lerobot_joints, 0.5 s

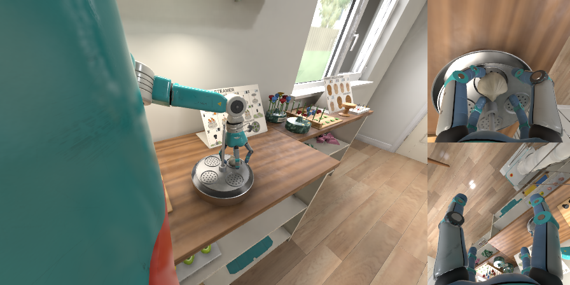R joints 92 33 -49 93 98 -115 -8, 412 -74 505, 0 0 -100, 0 100 0, 126, tips 0 -73 123, 72 0 123, 0 72 123, -72 0 123. L joints 20 55 -34 86 -114 73 -14, 413 408 74, 3 -16 -99, 84 -53 11, 67, tips 0 37 123, 38 0 123, 0 -43 123, -37 0 123. Torso joints 611. Base. Head 60 32. Camera 121 78 427, 42 74 -53, 87 -50 0
{"right_j1.pos": 91.9, "right_j2.pos": 32.6, "right_j3.pos": -48.6, "right_j4.pos": 92.9, "right_j5.pos": 98.3, "right_j6.pos": -114.7, "right_j7.pos": -8.2, "right_grip.pos": 100, "right_thumb_x.pos": 0.0, "right_thumb_y.pos": -72.6, "right_thumb_z.pos": 123.2, "right_index_x.pos": 72.4, "right_index_y.pos": 0.0, "right_index_z.pos": 123.3, "right_middle_x.pos": 0.0, "right_middle_y.pos": 72.4, "right_middle_z.pos": 123.3, "right_ring_x.pos": -72.4, "right_ring_y.pos": 0.0, "right_ring_z.pos": 123.3, "left_j1.pos": 19.9, "left_j2.pos": 55.0, "left_j3.pos": -34.2, "left_j4.pos": 86.2, "left_j5.pos": -113.6, "left_j6.pos": 73.1, "left_j7.pos": -13.5, "left_grip.pos": 53, "left_thumb_x.pos": 0.0, "left_thumb_y.pos": 37.3, "left_thumb_z.pos": 123.4, "left_index_x.pos": 37.8, "left_index_y.pos": 0.0, "left_index_z.pos": 122.9, "left_middle_x.pos": 0.0, "left_middle_y.pos": -43.2, "left_middle_z.pos": 122.8, "left_ring_x.pos": -36.6, "left_ring_y.pos": 0.0, "left_ring_z.pos": 123.0, "t1.pos": 611.3, "forward.pos": 0.0, "left.pos": 0.0, "turn_left.pos": 0.0, "pan.pos": 60.0, "tilt.pos": 31.9}

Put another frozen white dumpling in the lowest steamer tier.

{"right_j1.pos": 91.8, "right_j2.pos": 32.6, "right_j3.pos": -48.6, "right_j4.pos": 93.1, "right_j5.pos": 98.2, "right_j6.pos": -114.6, "right_j7.pos": -8.0, "right_grip.pos": 100, "right_thumb_x.pos": 0.0, "right_thumb_y.pos": -72.5, "right_thumb_z.pos": 123.2, "right_index_x.pos": 72.3, "right_index_y.pos": 0.0, "right_index_z.pos": 123.3, "right_middle_x.pos": 0.0, "right_middle_y.pos": 72.3, "right_middle_z.pos": 123.3, "right_ring_x.pos": -72.3, "right_ring_y.pos": 0.0, "right_ring_z.pos": 123.3, "left_j1.pos": 21.7, "left_j2.pos": 60.1, "left_j3.pos": -29.3, "left_j4.pos": 83.4, "left_j5.pos": -107.3, "left_j6.pos": 77.4, "left_j7.pos": -20.1, "left_grip.pos": 49, "left_thumb_x.pos": 0.0, "left_thumb_y.pos": 37.7, "left_thumb_z.pos": 123.3, "left_index_x.pos": 37.5, "left_index_y.pos": 0.0, "left_index_z.pos": 123.0, "left_middle_x.pos": 0.0, "left_middle_y.pos": -37.8, "left_middle_z.pos": 123.0, "left_ring_x.pos": -36.3, "left_ring_y.pos": 0.0, "left_ring_z.pos": 122.9, "t1.pos": 612.3, "forward.pos": 0.0, "left.pos": 0.0, "turn_left.pos": 0.0, "pan.pos": 59.9, "tilt.pos": 31.9}
